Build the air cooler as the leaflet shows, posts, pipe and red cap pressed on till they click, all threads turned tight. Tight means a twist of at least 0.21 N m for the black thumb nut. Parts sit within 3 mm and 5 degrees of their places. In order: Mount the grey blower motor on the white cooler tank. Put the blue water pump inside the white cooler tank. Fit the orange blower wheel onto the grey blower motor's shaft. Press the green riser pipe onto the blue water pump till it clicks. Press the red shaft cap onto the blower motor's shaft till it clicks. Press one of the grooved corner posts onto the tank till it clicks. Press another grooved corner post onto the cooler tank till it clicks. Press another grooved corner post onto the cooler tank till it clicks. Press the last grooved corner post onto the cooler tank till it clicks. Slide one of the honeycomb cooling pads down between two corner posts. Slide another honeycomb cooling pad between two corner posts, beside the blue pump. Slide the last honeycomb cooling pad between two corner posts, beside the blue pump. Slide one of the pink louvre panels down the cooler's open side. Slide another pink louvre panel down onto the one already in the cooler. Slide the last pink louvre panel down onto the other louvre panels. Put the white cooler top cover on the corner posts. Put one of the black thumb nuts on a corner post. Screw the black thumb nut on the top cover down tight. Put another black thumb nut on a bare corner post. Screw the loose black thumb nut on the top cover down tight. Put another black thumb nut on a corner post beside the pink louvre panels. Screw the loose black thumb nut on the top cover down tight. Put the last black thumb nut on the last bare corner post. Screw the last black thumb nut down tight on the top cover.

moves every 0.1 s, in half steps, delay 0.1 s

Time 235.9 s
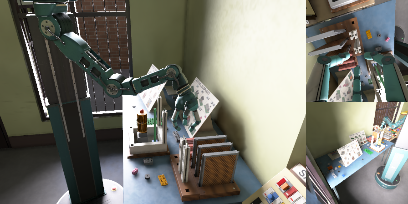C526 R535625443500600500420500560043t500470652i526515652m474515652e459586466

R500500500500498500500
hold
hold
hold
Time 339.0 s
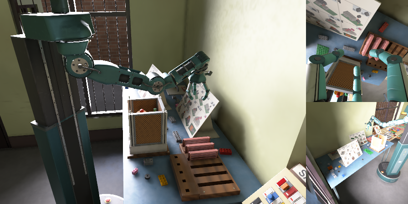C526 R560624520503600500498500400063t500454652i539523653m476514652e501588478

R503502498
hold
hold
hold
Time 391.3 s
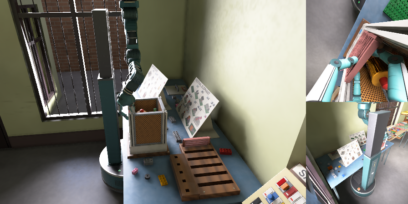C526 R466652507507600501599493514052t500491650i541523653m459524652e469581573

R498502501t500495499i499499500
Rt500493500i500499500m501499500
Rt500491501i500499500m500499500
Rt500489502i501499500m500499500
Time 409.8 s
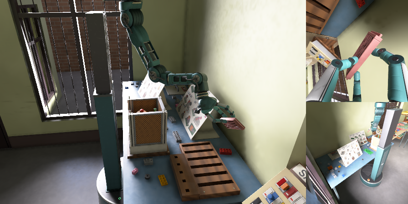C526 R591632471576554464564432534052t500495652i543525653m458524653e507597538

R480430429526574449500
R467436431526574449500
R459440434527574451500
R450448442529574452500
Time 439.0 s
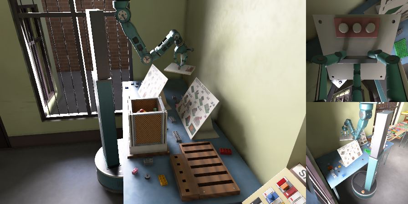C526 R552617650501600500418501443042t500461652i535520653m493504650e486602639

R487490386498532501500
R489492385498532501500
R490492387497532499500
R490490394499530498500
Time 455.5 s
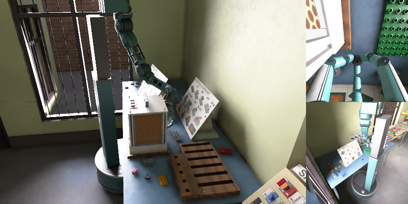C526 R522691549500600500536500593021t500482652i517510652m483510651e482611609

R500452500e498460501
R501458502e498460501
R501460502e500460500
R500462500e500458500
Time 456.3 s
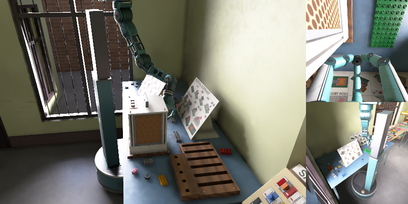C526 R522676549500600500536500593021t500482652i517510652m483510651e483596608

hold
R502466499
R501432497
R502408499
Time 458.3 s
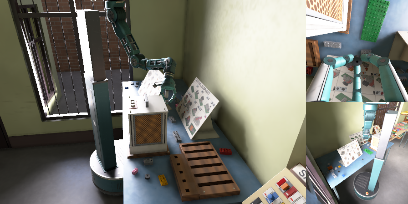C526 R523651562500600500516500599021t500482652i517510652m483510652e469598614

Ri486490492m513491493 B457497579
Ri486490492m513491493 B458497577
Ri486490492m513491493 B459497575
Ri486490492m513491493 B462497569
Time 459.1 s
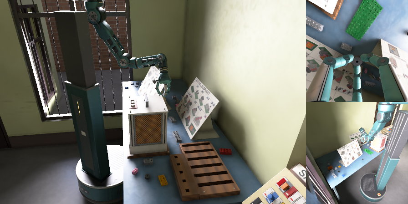C526 R518651586500600500477500597021t500482652i517510652m483510651e448598614

Ri486489492m513490493 B493499512
R503500501i487489492m513490493
Ri487489492m513490493
Ri487489492m513490493
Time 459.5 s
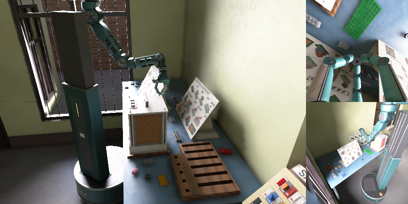C526 R517651588500600500474500596021t500482652i517510652m483510651e447598613

Ri487489492m513490493
Ri487489492m513490492
Ri487489492m513490492
Ri487489492m513490493
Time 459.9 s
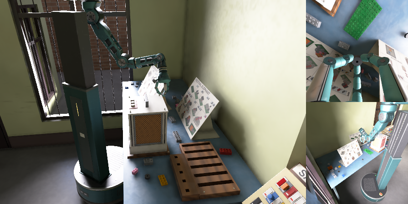C526 R517651588500600500474500596021t500482652i517510651m483510651e447598613

Ri487489492m513490493
Ri487489492m513490493
Ri487489492m513490493
R501492490i487489492m513490493
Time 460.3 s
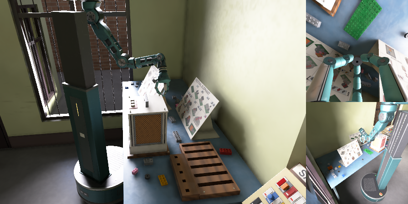C526 R517651588500600500473500596021t500482652i517510651m483510651e447598613

R501476468i487489492m513490493
R503458446i487489492m513490493
R502444427500498500500i487489492m513490493
R500436416i487489492m513490492
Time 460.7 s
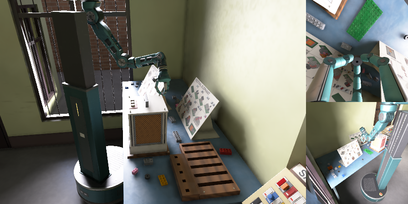C526 R517645580500600500473500596021t500482652i517510651m483510651e449597609

R496436414i487489492m513490492
R492436415500498500500i487489492m513490493
R487436415i487489492m513490493
R486436416i487489492m513490493
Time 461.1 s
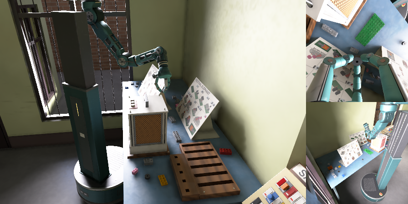C526 R516632562500600500472500596021t500482652i517510651m483510651e452593600

R484438417i487488492m513489493
R479440418498498501500i487488492m513489493
R478442419i487488492m513489493
R478458431i487488492m513489492
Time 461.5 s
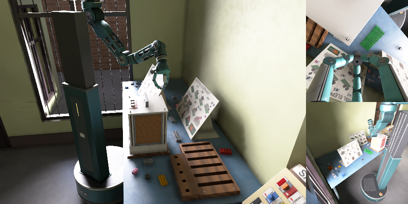C526 R512619545500600500471500596021t500482652i517510651m483510652e454587590

R481494450i487488492m513489492
R487518470i487488492m513489492
R495518489i487488492m513489492
Ri487488492m513489492
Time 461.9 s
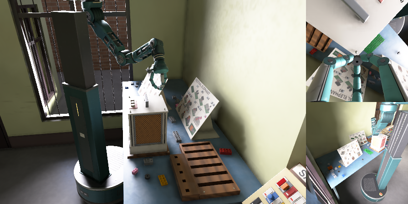C526 R509618536500600500471500596021t500482652i517510651m483510652e453586586

Ri487488492m513489492
Ri487488492m512489492
Ri487488492m512489493
Ri487488492m512489493
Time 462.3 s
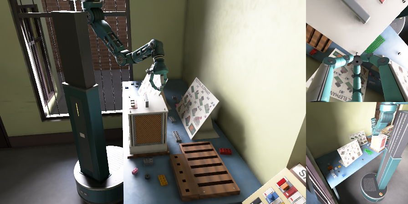C526 R509618536500600500471500596021t500482652i517510651m483510652e453586586

Ri487488492m512489493
Ri487488492m512489493
Ri487488492m512489493
Ri487488492m512489493
R500504500i487488492m512489493
R500514500i487488492m512489493
R500522500t500512495i488488492m512489493
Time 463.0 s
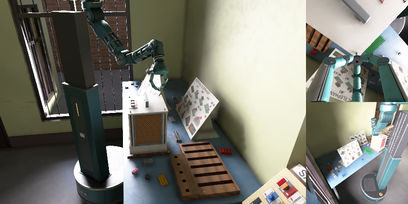C526 R509619536500600500471500596021t500482652i517510651m483510652e453586586

R500522500i488488492m512489493
R502518499i488488492m512489493
R500514500i487488492m512489493
R500510500i488488492m512489492
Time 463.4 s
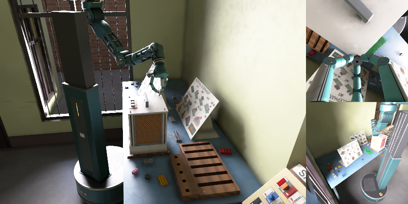C526 R509623536500600500471500596021t500482652i517510651m483510652e452587587

R500508500i488488492m512489492
R500508500i488488492m512489492
R498508501i488488492m512489493
R500508500i488488492m512489493
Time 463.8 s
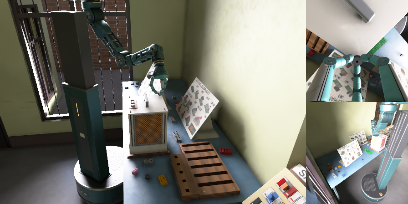C526 R509625536500600500471500596021t500482652i517510651m483510651e452588587

Ri488488492m512489493
Ri488488492m512489493
R501498502i488488492m512489493
Ri488488492m512489493
Ri488488492m512489493
Rt500512494i488488492m512489493
R501500502i488488492m512489493
R501502502i488488492m512489493
R500502500500512500500i488487492m512489493
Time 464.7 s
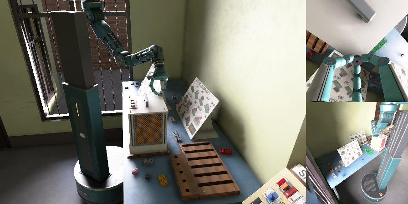C526 R509626535500600500471500596021t500482652i517510651m483510651e452588587

R500502500500526500500i488487492m512489493
R501502502500536500500i488488492m512489493
R499502503500538500500i488487492m512489493
R498502501500538500500i488487492m512489493
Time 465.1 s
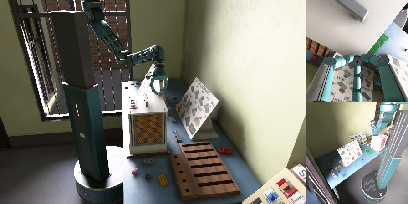C526 R509626535500600500489501599021t500482652i517510651m483510651e454586587

R500502500501540502500i488487492m512489493
R501502502501540502500i488488492m512489493
R499502503500538500500i488488492m512489493
R499502503500538500500t500511495i488487492m512489493
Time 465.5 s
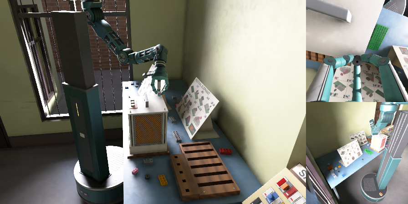C526 R509626535500600500517500598021t500482652i517510651m483510651e458582586

R501502502500538500500i488488493m512489493
R500502500500538500500i488488493m512489493
R498500501500538500500t500512494i488488492m511489493
R498502501501538502500i488487492m511489493
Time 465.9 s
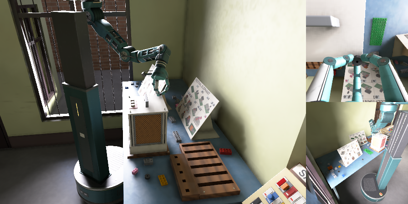C526 R509626535500600500543500590021t500482652i517510651m483510651e461578585

R501502502501538502500i488488492m512489493
R499500503500538500500t500511495i488488493m512489493
R498500501500538500500i488488493m511489493
R498502501502538499500t500512495i488488493m511489493
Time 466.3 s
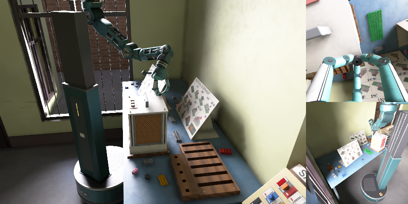C526 R509626535500600499566500575021t500482652i517510651m483510651e465572582

R499502503502538499500i488488492m512489493
R501502502500538500500i488487492m511489493
R501502502501538502500i488488493m511489493
R501500502501526502500i489488493m511489493
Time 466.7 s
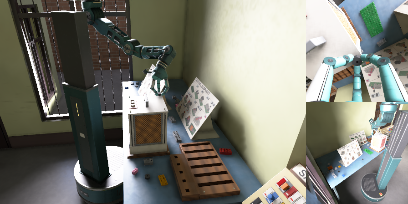C526 R509626535500600500584500554021t500482652i517510651m483510651e468564579

Ri489488493m511489493
Rt500512494i489487493m511489493
Ri489487492m511489493
Rt500510495i490490494m510491494
R499500503t500504498i496495498m504496498
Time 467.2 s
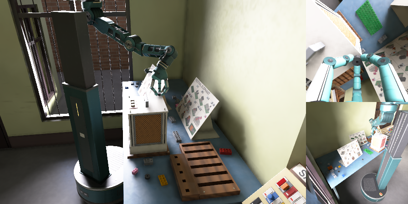C526 R509626535500600500588500547022t500482652i517510651m483510651e469561578

R499498503t500499500i501500500m499500500
R499496503500496500500t500499500
R501498502500494500500t500499500i502501500m499501500
R501498502500492500500t500498500i502501500m499501500
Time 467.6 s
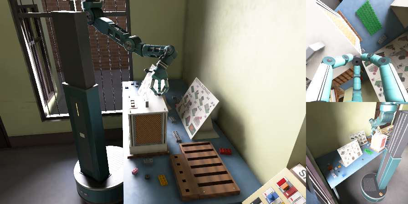C526 R509626536500600500587500549026t500479652i518510652m481511652e469563579

R498498501500492500500t500498500i502501500m498501500
R500500500499464498500m499501500
R500500500499430498500t500498500
R498500501500406500500i501501500m499501500
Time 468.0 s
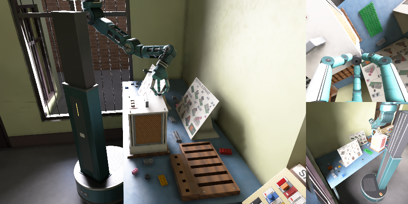C526 R510625536500600500571500570030t500477652i520511652m480512652e465571582

R498500501500402500500
R497500499500400500500
R497500499500400500500
R499500498500400500500t500499500i501501500
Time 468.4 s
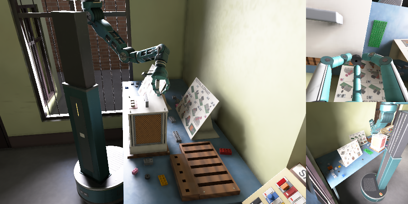C526 R509625536500600501508499600032t500476652i521512652m479512652e456584586

R500500500500400500500i501501501
R499500498500402500500
R497500499499404498500m499500501
R499500498499432498500
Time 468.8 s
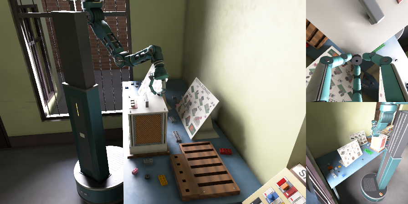C526 R509625536500600500442500581033t500475652i522513653m479512652e449590586

hold
R500500500
R499500503500500500500
hold
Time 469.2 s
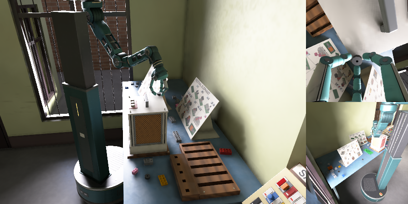C526 R509625536500600500432500573034t500475652i522513653m478513653e447590586

hold
hold
R499500498
Rt500504501i496498500m505497500
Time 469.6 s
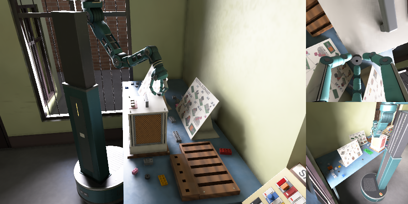C526 R509625536500600500432500573034t500475652i522513653m478513653e447590586

Ri495497500
R500500500500502500500t500505500
R500500500500506500500t500504498i496497498m505497498
R500500500500522500500t500507497i491495496m509495496
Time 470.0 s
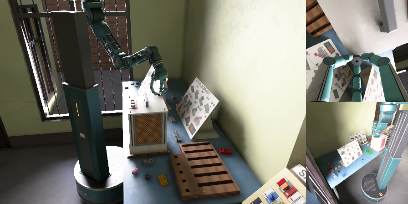C526 R509625535500600500433500574025t500479653i518510653m483510653e448590586

R500500500500556500500t500507497i490494495m510494495
R500500500500586500500t500508497i489494495m511494495
R501500502500598500500
R501500502500600500500t500509496i489493494m511493494
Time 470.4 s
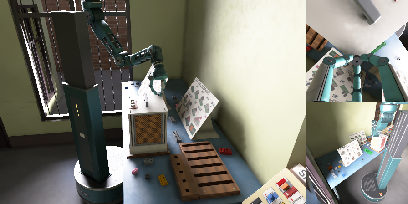C526 R509626536500600500479500598022t500480652i517510652m484509652e452587587

R500498500500600500500t500510496i488493494m512493494
R500498500500602500500t500510495i487492493m513492493
R500498500500602500500
R500498500500602500500
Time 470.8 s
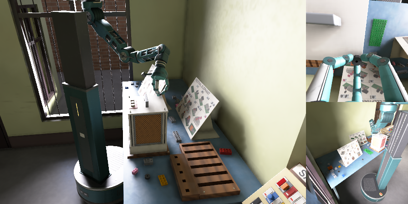C526 R509626536501600500549499587022t500480652i517510652m484509652e461578584

R500498500500600500500t500511495i486492493m514492492
R500498500501584502500t500512495i486491492m515491491
R498498501499548503500
Rt500508497i489494495m511493495
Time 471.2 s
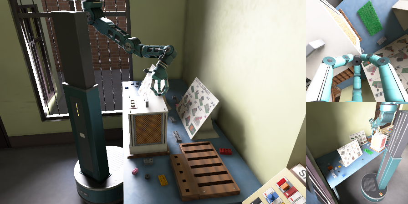C526 R509626535500600500588500548021t500481652i517510652m484509652e469563578

R498498501500502500500i490494495m510494495
hold
hold
Rt500505498i494496497m506496497
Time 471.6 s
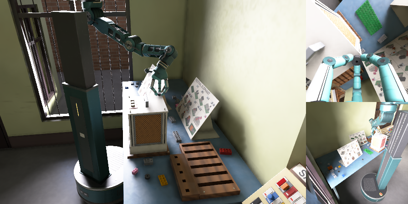C526 R509626536500600500588500547022t500480652i517510652m484509652e469562578

R500498500500498500500t500501500i499499500m501499500
R498498501500496500500t500499500i501500500m499500500
R498498501500486500500t500498500i501501500m499501500
R500500500500454500500t500498499i501501499m498501499
R500502500500422500500t500497500i502501500
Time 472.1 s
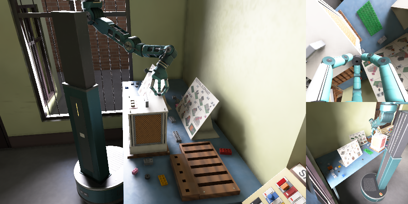C526 R509625535500600500580500559026t500478652i519511652m482510652e467566580

R498502501500404500500t500497500i502501500m498501500
R498500501500400500500m498501500
R498500501500400500500i502501500m497502500
R497500499500400500500
